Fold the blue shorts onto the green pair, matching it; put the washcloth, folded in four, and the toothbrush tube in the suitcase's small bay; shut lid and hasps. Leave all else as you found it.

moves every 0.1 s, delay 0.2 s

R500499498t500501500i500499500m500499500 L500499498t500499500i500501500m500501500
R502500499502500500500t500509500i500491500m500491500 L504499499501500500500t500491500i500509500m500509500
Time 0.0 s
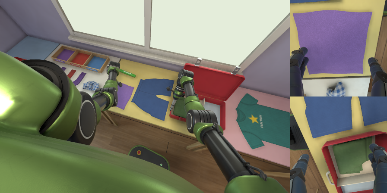C560 R558706360500600500543500590126t500425646i512574647m488574647e561624293 L437723392500600500457500410126t500575645i512426647m488426647e453635327 E526561

R504503501504500499500t500512500i500488500m500488500 L511500499502500500500t500488500i500512500m500512500
R506506502505500499500t500511500i500489500m500489500 L517501500503500500500t500489500i500511500m500511500
R507507502506500499500t500510499i500490499m500490499 L521502500503500501500t500489500i500511500m500511500
R508507502506500499500t500511500i500489500m500489500 L524503499504499501500t500489500i500511500m500511500
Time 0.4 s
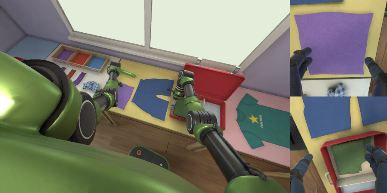C560 R558707360501600503543497590111t500435646i512563647m488563647e561625292 L440723392500600501457501410112t500565646i512436647m488436647e453636326 E526561

R509508502507500498500t500511500i500489500m500489500 L527503498504499500500t500489500i500511500m500511500
R510508500507499498500t500512500i500488500m500488500 L530503497505499500500t500489500i500511500m500511500
R511510498507499498500t500511500i500489500m500489500 L534503497505499499500t500489500i500511500m500511500
R513510496507498498500t500511500i500489500m500489500 L539504494506499499500t500489500i500511500m500511500
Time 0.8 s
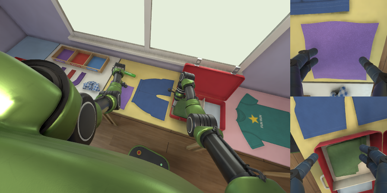C560 R561710362502599510543490590086t500448646i512551647m488551647e562628289 L448724392499600506458505409087t500553646i512449647m488449647e457638324 E526561

R514510494507498498500t500511500i500488500m500488500 L543504493506499499500t500489500i500511500m500511500
R515509491507497497500t500512500i500488500m500488500 L548504489506499499500t500489500i500512500m500512500
R517510488507497497500t500501500i500499500m500499500 L551503487507498499500t500496500i500503500m500503500
R517510484507497496500t500508498i500494499m500494499 L554503482507498498500t500493498i500506499m500506499
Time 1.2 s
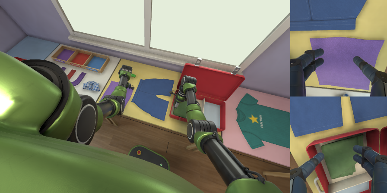C560 R565714361504598517540483590063t500459646i512539647m488539647e563632284 L460726392500599512459510409064t500541646i512460647m488460647e462641319 E526561

R518509481506497496500t500505500i500495500m500495500 L556503478507498497500t500496500i500504500m500504500
R517508478505496496500t500507499i500494499m500494499 L557502473506498496500t500495500i500505500m500505500
R518507477505496496500t500515497i500488498m500488498 L557501469506497496500t500494499i500504499m500504499
R517506475505496496500t500503500i500497500m500497500 L555499465505497496500t500486497i500511498m500511498
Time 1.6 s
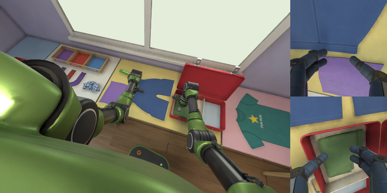C560 R571717357507596526536474589047t500468645i512532646m488532646e563639274 L479727387501598520461519410048t500533645i512467646m488467646e467645310 E526561

R517505473504496495500t500497501i500501501m500501501 L553498461505497496500t500497500i500503500m500503500
R516503472504496495500 L549498458504498495500t500504501i500499501m500499501
R515502471503496495500 L545497455503498495500
R513500472503496495500 L539496455502498495500
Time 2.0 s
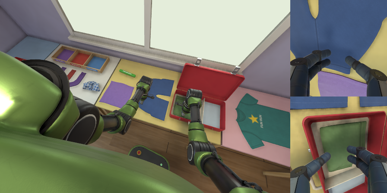C560 R578720348511594532529466589037t500473645i512527646m488527646e564645263 L501727374504596528466527410032t500524644i512475646m488475646e470649299 E526561

R512499473503496495500 L534495455501498495500
R511498474503496496500 L529495457500498496500
R510497475502497496500 L525494458499498496500
R508497477502497497500 L521494461499498497500
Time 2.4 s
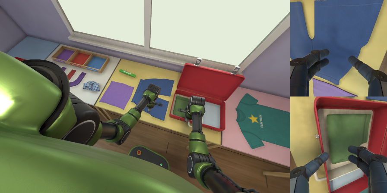C560 R583720339514592537522461589041t500470645i512528647m488528647e563650251 L516726358508595530470531410041t500530645i512472647m488472647e468652288 E526561

R507497479501498497500 L517495464499499497500
R506496482501498497500 L514495468499499497500
R505496484501498497500 L511496471
R504496485501498497500 L508496475499499498500
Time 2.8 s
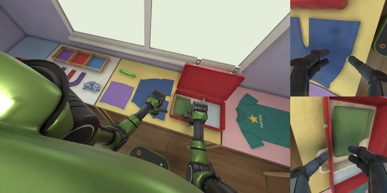C560 R586719332516591539518458589041t500470645i512528647m488528647e561652242 L523724346510595530473532409041t500530645i512472647m488472647e465653281 E526561

R504496487 L506496478
R503497488501499498500 L505496480499499499500
R503497490 L504496482
R502498492 L503497486499500499500
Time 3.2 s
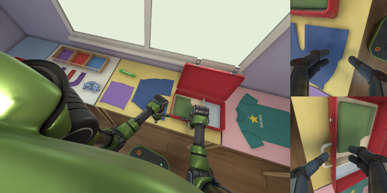C560 R588718326518590540515457589041t500470645i512528647m488528647e560653236 L527723336512595529475532408041t500530645i512472647m488472647e463653277 E526561

R501498495500500499500 L501498493499500499500
L500499497
hold
hold
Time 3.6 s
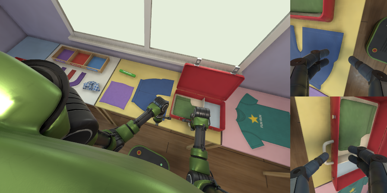C560 R589717324519589541514456589041t500470645i512528647m488528647e560653233 L528722332513595528475531408041t500530645i512472647m488472647e461653276 E526561

hold
hold
R499499499
L500499498
R499499499
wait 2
B501501500
B504507503
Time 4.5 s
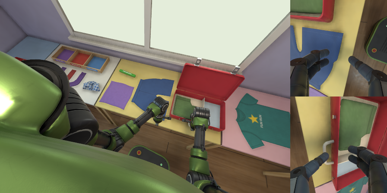C560 R589717324519589541514456589041t500470645i512528647m488528647e559653233 L528722332513595528476530408041t500530645i512472647m488472647e461653275 E526561

L499500500 B509518507
B516529511
B522539515
B526547518
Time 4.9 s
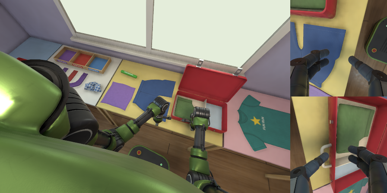C560 R587717326519589542513456589041t500470645i512528647m488528647e558653235 L526722335512595529476531408041t500530645i512472647m488472647e459653278 E526561

B528553520
B529555521
B529554521
B527550519
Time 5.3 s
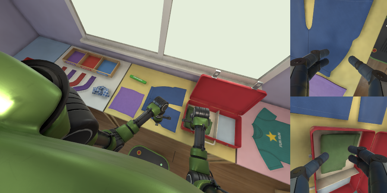C561 R590719317520589540516456589041t500470645i512528647m488528647e558655227 L529724327514595528473530408041t500530645i512472647m488472647e460655272 E526561

B523544517
B519535514
B514525510
B508513505
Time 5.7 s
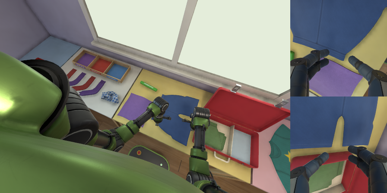C561 R586720317520589541514456589041t500470645i512528647m488528647e556656226 L525725326513595528475530408041t500530645i512472647m488472647e458656269 E526561

B505504502
B510500500
B521499500
B533499500
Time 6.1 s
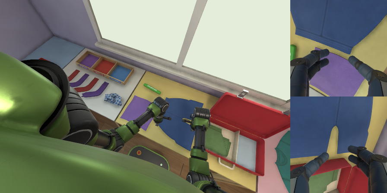C562 R589719317520589541514456589041t500470645i512528647m488528647e559655225 L528724325513595528476530408041t500530645i512472647m488472647e460655268 E526561

B542500500
B549501500
B553501500
B553500500
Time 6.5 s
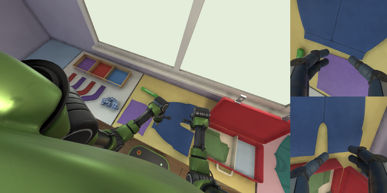C561 R589717328520589541514456589041t500470645i512528647m488528647e558653236 L528722337513595528475531408041t500530645i512472647m488472647e460654279 E526561

B551499499
B547499499
B540500500
B531500500
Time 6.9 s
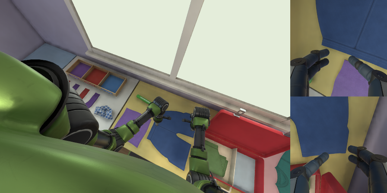C561 R593717321520589540516456589041t500470645i512528647m488528647e559653228 L532722331514595528473530409041t500530645i512472647m488472647e462653273 E526561

B522500500
B510500500
hold
hold
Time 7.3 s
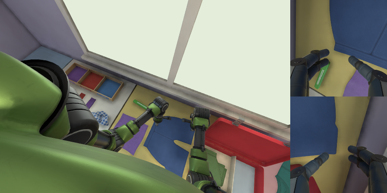C561 R584717320519589541513456589041t500470645i512528647m488528647e554652227 L523722328513595528476530408041t500530645i512472647m488472647e455653270 E526561

hold
hold
hold
hold
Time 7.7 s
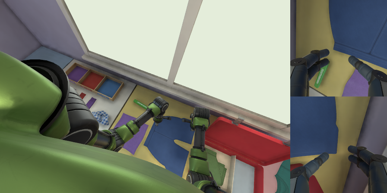C561 R587718319520589541514456589041t500470645i512528647m488528647e557654229 L526723328513595528475531408041t500530645i512472647m488472647e458655273 E526561

hold
hold
hold
hold
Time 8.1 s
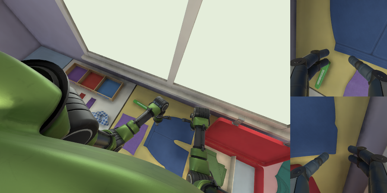C561 R584717320519589541513456589041t500470645i512528647m488528647e555653229 L523721328513595528476530408041t500530645i512472647m488472647e456653271 E526561

hold
E499500
E486503
E459510
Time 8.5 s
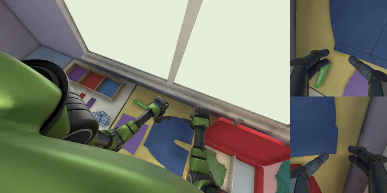C561 R584716320519589541513456589041t500470645i512528647m488528647e555653230 L523721328513595528476530408041t500530645i512472647m488472647e456653272 E526561

E427518
E403523
E399524
E416520
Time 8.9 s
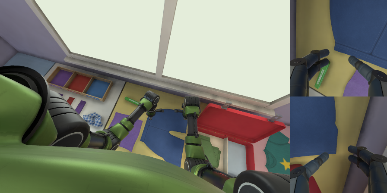C563 R575722330514589543502456590041t500470645i512528647m488528647e558658236 L513726331509595529488530406041t500530645i512472647m488472647e454658266 E518563

E448513
hold
hold
hold
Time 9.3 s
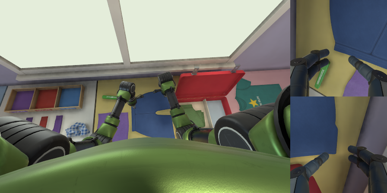C568 R530716352497589545469456584041t500470645i512528647m488528647e548652258 L472721330498595531523530408041t500530645i512472647m488472647e441653248 E496568

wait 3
R501501499499500500500 L500501499
R502503500498500500500 L500502500499500500500
R502505501497500500500 L500504500498500500500
R502507502497500500500 L500505501497501500500
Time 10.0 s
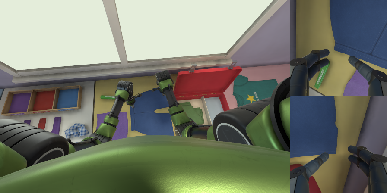C569 R532718351497589545468456584041t500470645i512528647m488528647e551654258 L475723328497595531524530408041t500530645i512472647m488472647e444654246 E494569

R503508502496500499500 L500506501497501500500
R504510502495500499500 L500507502497501500500
R504511503494500499500 L500508502496501499500
R505513504494500500500 L500510502496501499500
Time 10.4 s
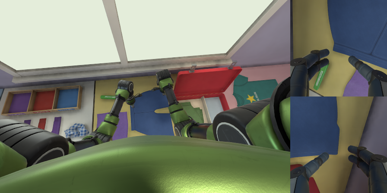C569 R533721352497591541468460586041t500470645i512528647m488528647e551654261 L475725329498596528524528407041t500530645i512472647m488472647e445654248 E494569

R506514504493500499500 L500511502495501500500
R506515505492500499500 L499512502495501500500
R506516505491500499500 L500513503494501500500
R507517505490500499500 L500513503494501499500
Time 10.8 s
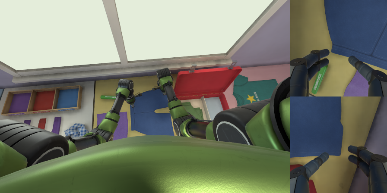C569 R535725353497594534468467589041t500470645i512528647m488528647e549653267 L475728329498597523523523405041t500530645i512472647m488472647e446654252 E494569

R507516505490500499500 L500514503493501499500
R506516505490500499500 L500513502493501500500
R506515504491500499500 L500512503494502500500
R506514504491500499500 L500511502494502500500
